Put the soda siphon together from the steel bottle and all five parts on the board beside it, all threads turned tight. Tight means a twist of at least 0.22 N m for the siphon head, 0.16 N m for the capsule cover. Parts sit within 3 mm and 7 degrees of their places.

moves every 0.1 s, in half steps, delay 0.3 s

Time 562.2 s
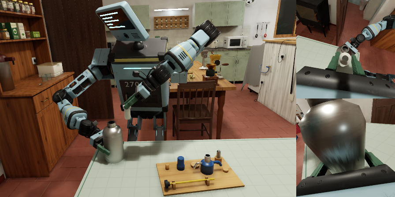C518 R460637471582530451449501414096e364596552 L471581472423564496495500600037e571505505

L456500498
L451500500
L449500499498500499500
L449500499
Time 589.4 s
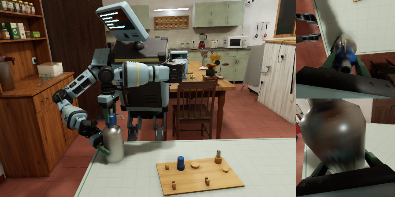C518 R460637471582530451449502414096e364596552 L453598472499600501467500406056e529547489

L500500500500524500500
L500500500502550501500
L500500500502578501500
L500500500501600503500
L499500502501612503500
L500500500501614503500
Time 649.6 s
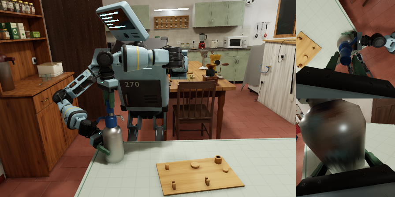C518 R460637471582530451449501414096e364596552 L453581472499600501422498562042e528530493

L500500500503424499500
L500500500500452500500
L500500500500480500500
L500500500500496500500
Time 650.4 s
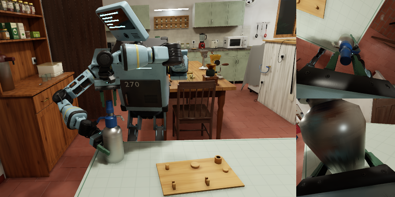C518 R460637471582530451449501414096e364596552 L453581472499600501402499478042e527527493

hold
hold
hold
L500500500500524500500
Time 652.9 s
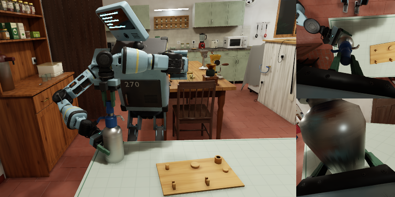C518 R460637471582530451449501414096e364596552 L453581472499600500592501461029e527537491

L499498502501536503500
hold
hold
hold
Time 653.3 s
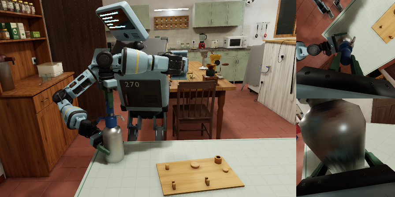C518 R460637471582530451449501414096e364596552 L453581472499600500553501415029e527538491

hold
hold
L499496502
hold
hold
L497496501502500501513
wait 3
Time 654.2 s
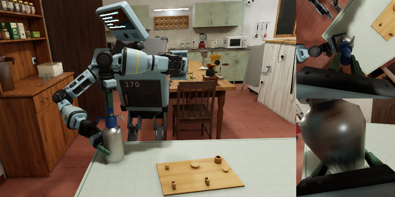C518 R460637471582530451449501414096e364596552 L453581472499600500551500414031e527538491

L503502499499488502500
L502500501500466500500
L500500500502438501500
L500500500502410501500
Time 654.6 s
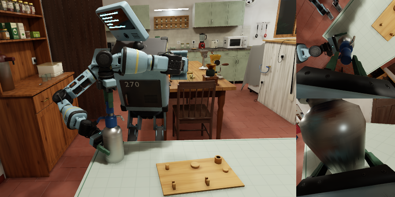C518 R460637471582530451449501414096e364596552 L453581472498600500554501416042e527538491

L500500500501396498500
L500500500501390498500
L500500500500390500500
L502500501500390500500
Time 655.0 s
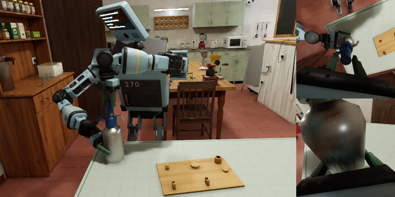C518 R460637471582530451449501414096e364596552 L453580472498600501588502452042e528538491

L502500501502390501500
L500500500502390501500
L500500500501388498500e500484504
L500500500501388498500
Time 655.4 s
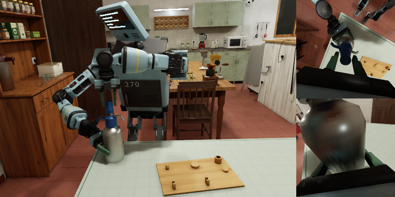C518 R460637471582530451449501414096e364596552 L453581472499600500595501532042e527537491

L500500500500390500500
L500500500502390501500
L500498500502390501500
L500500500501390498500
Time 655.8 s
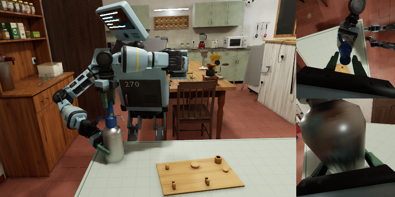C518 R460637471582530451449501414096e364596552 L453581472499600501540500592042e528534492

L500500500501390498500
L500500500500390500500
L500500500500390500500e500482504
L500500500500390500500
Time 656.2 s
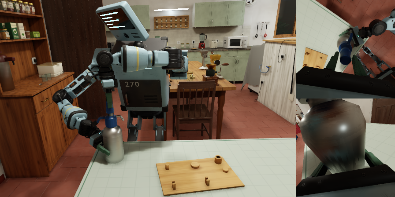C518 R460637471582530451449501414096e364596552 L453581472499600501460499592042e528532492

L500498500502390501500
L500498500503390499500
L502500501501402498500
L500500500500424500500
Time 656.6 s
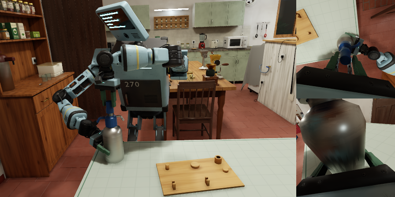C518 R460637471582530451449501414096e364596552 L453580472498600500403498523042e528528493

L500500500500452500500
L500500500500478500500
hold
hold
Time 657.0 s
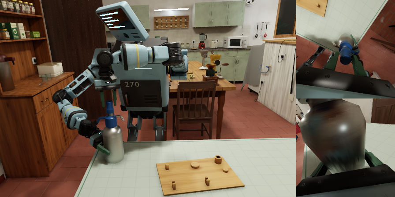C518 R460637471582530451449501414096e364596552 L453580472498600500406499466042e528527494

L500500500500502500474
hold
hold
hold
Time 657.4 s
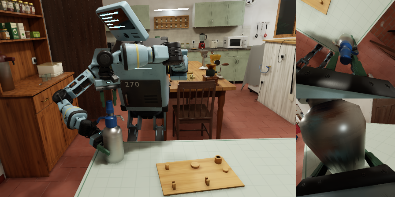C518 R460637471582530451449501414096e364596552 L453580472498600500407498463041e528526494

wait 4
L500502500
hold
hold
L500502500500524500500
L500502500500552500500
L500502500500580500500
L500502500500604500500
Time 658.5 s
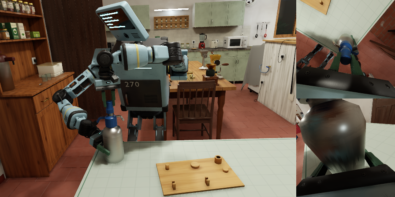C518 R460637471582530451449501414096e364596552 L453580472498600500407499464029e528526494

L500502500499614502500
L500502500499616502500
L500502500497618501500
L500502500499618502500
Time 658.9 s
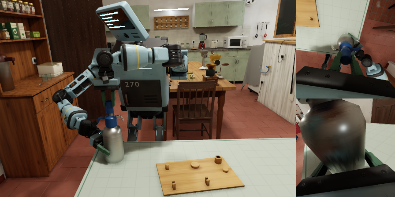C518 R460637471582530451449501414096e364596552 L453581472499600501404498529029e528530493

L500502500499618502500e504508497
L498502499499616502500
L498502499498616504500
L500502500498616504500
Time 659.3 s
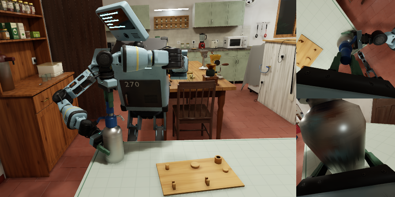C518 R460637471582530451449501414096e364596552 L453581472499600501451499587029e527532492

L500502500499616502500
L498502499499616502500
L498502499499618502500
L499502502499616502500
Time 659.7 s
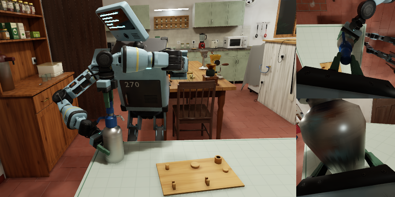C518 R460637471582530451449501414096e364596552 L453581472499600501535500594029e527534491

L499502502501616503500
L500502500501612503500
L497502501501594503500
L497502501501576503500
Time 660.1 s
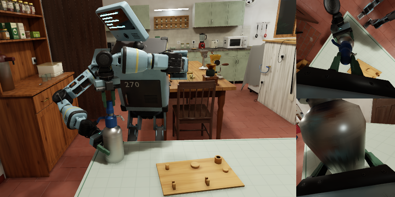C518 R460637471582530451449501414096e364596552 L453581472500600500597500523029e527537491

L499502502501560503500
L499502502501550503500
L499502502501540503500
L499502502501528503500
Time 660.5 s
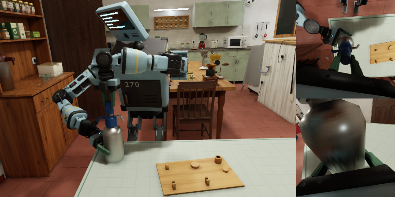C518 R460637471582530451449501414096e364596552 L453581472500600500593500464029e527538491

L500502500501516503500
hold
hold
L499502502501500503527
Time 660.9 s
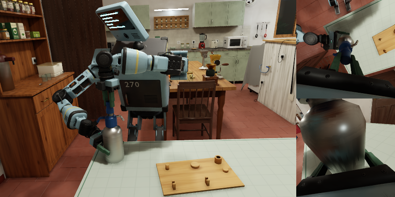C518 R460637471582530451448501414096e363596552 L453581472499600500579500439029e527538491

hold
hold
hold
hold
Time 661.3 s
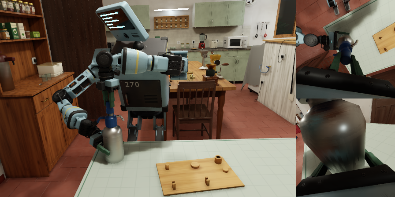C518 R460637471582530451448501414096e364596552 L453581472499600500578501437043e527539491

hold
R500500500500500500514 L501490498
L500480500
L504468505
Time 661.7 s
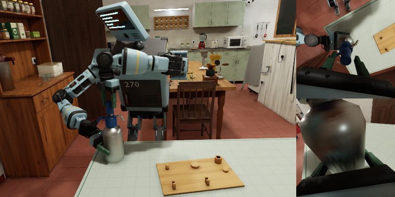C518 R460637471582530451449501414096e364596552 L453581472498600501577502437056e527539490

L513460509
R494498504 L528456516e527468500
R484494510 L542458528e542470497
R470488519 L559466539e562480493
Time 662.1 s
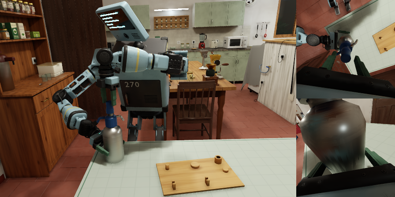C518 R460637471582530451449501414110e364596552 L454576473498600501577502437056e528536491

R460486527 L569476546e575468498
R448480532 L567480545e571468502
R443476536 L556484540e559482503
R448468532 L539490529
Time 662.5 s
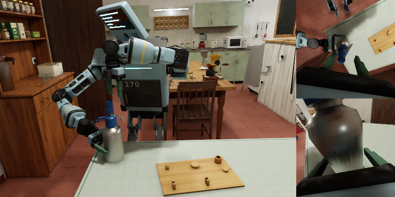C518 R456636473582530451449502414110e361595555 L462568478498600500577502437056e537531490

R458460526 L525494517
R471456517 L513496509
R484456510
R494464504
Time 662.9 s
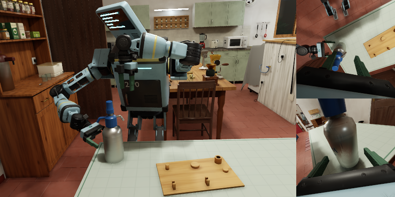C518 R443629481582530451448501414110e352588567 L475565487498600500577502437056e551527491

R499476502
R500488500
hold
hold
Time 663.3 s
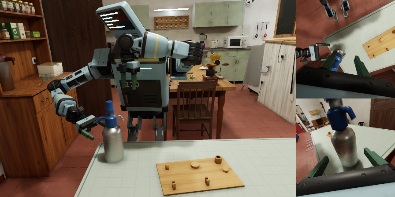C518 R440621483582530451448501414110e349583569 L476564488498600500577502437056e552526491

R501500498
hold
R500500500
hold
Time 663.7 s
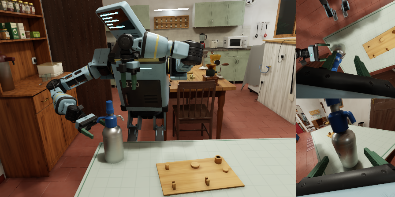C518 R440620483582530451449501414110e349582569 L476564487498600501577502437056e552527491

hold
hold
hold
hold
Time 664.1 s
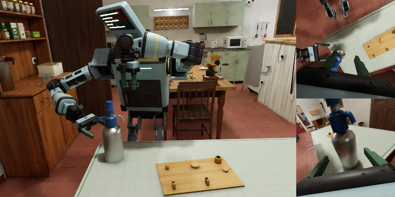C518 R440620483582530451449501414110e349582569 L476564487498600501577502437056e552527491

hold
hold
hold
hold
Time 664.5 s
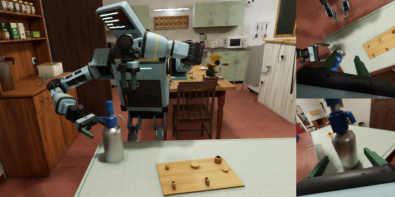C518 R440620483582530451449501414110e349582569 L476564487498600501577502437056e552527491

done
